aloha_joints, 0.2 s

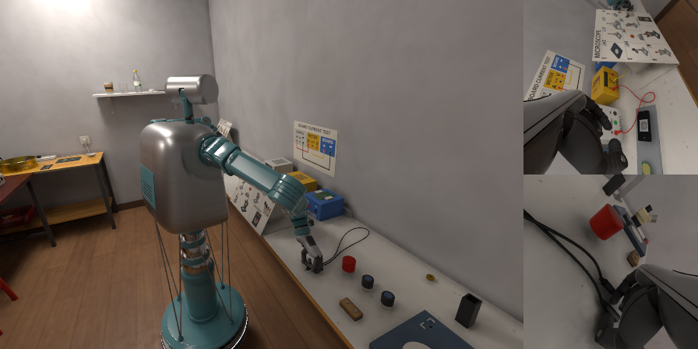R joints 39 78 -80 108 42 -89 141, 248 -523 -4, -22 -2 -98, -15 -99 5, 8, tips 17 31 106, 18 64 107, 7 44 74. L joints 94 88 -88 105 115 -55 -71, 458 402 253, 32 10 -94, -29 96 0, 9, tips 18 -30 106, 18 -64 108, 6 -44 74. Torso joints 308. Base. Camera -366 -1021 698, 58 73 -36, 78 -63 -4
[1.643, 1.536, -1.533, 1.836, 2.002, -0.960, -1.231, 0.09, 0.018, -0.030, 0.106, 0.018, -0.064, 0.108, 0.006, -0.044, 0.074, 0.686, 1.355, -1.397, 1.884, 0.740, -1.559, 2.468, 0.09, 0.017, 0.031, 0.106, 0.018, 0.064, 0.107, 0.007, 0.044, 0.074, 0.308, 0.000, 0.000, 0.000]

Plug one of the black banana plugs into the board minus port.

[1.644, 1.534, -1.533, 1.836, 2.000, -0.961, -1.228, 0.09, 0.018, -0.030, 0.106, 0.018, -0.063, 0.108, 0.007, -0.044, 0.074, 0.684, 1.350, -1.399, 1.877, 0.738, -1.555, 2.468, 0.05, 0.018, 0.034, 0.107, 0.018, 0.060, 0.108, 0.007, 0.044, 0.074, 0.308, 0.000, 0.000, 0.000]
